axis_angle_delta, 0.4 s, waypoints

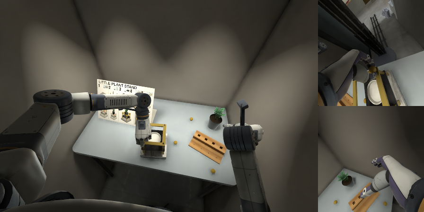R 499 -270 1161, 64 6 -76, 9 -100 0, 96, tips 15 -12 123, 21 106 124, 4 106 125, -13 107 122, -28 104 102. L 430 167 1010, 0 -1 -100, 98 22 0, 16, tips 16 -30 124, 25 -61 125, 6 -61 124, -10 -40 59, -20 -38 57. Base. Camera 127 15 1649, 65 13 -75, 19 -98 0

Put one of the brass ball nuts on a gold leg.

right position: 0.0 0.0 0.0; rotation: 0.06 -0.76 0.65 0.7; thumb: 0.0 0.0 0.0; index: 0.0 0.0 0.0; ring: 0.0 0.0 0.0
left position: -0.1 0.0 0.0; rotation: 0.02 0.00 -1.00 51.6; gripper: 0.1; thumb: 0.1 -1.5 -0.4; index: -0.2 0.8 -0.2; middle: 0.0 0.6 -0.2; ring: 0.0 0.0 0.0; little: 0.1 0.0 0.0
base: -0.1 0.0 0.0
